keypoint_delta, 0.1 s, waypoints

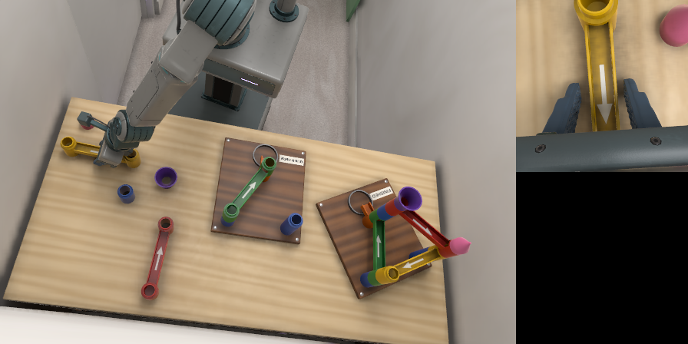R -246 984 419, -48 88 6, 13 0 99, 43. Base. Camera 1769, 16 92 37, 99 -17 0

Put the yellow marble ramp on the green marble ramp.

R500500500504500523498500477 B500500500
